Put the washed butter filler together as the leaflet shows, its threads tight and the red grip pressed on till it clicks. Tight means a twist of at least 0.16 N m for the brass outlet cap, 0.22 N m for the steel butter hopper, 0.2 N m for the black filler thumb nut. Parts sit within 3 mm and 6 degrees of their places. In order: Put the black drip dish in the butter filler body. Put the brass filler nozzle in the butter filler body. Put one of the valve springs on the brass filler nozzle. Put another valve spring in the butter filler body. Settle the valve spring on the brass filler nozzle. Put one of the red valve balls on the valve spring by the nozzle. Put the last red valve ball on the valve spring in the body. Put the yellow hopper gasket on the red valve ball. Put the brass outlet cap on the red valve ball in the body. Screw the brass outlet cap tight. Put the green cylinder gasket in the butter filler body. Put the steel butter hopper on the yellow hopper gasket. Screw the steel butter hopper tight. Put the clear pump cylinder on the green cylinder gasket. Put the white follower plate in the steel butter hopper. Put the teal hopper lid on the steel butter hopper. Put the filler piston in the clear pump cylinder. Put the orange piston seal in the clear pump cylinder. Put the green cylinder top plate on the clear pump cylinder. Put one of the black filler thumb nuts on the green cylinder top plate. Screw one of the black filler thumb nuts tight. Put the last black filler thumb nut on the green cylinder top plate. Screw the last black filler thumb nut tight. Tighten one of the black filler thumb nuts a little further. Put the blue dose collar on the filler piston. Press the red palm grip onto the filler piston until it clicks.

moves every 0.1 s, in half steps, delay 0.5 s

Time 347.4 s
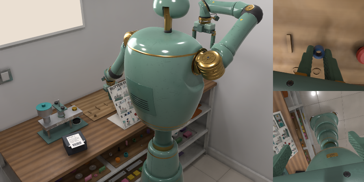C529 R589641626500600500569500427110e627585564 L441774706499600500584501554020e459689643

L412434436498494501500
L411432439498494501500
L412432438e464470462
L412434438500496500500
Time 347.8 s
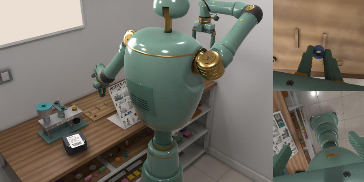C529 R589641626500600500569500427110e627585564 L422759692499600500582501557020e445686625

L412436433500494500500
L413436431498494501500
L419440425498494501500
L424448418
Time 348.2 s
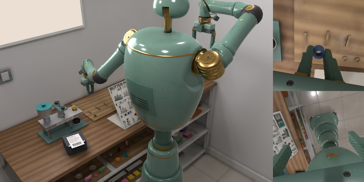C529 R589641626500600500569500427110e627585564 L406746681499600500580501560020e438682617

L431458405500496500500e485474456
L442468395500494500500e493480449
L455480390e505496450
L469490394498496501500e514508454
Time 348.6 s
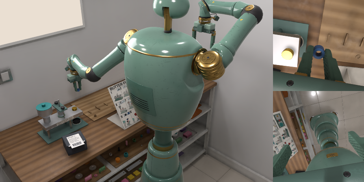C529 R589641626500600500569500427110e627585564 L385730665499600499578501563020e430672607

L480498407e514508458
L486498426498498501500
L490502451500498500500
L495510478
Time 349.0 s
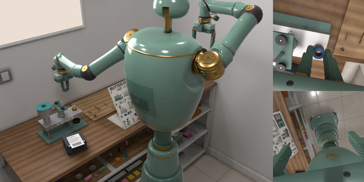C529 R589641626500600500569500427110e627585564 L373722647499600499576501565020e428668600

L499514494
hold
L501502502
hold
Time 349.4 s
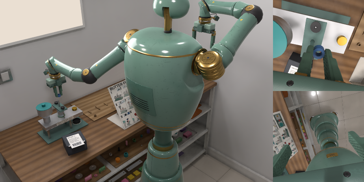C529 R589641626500600500569500427110e627585564 L367721626499600499574501567020e430668590

hold
L500502500
L500506500
L502510499
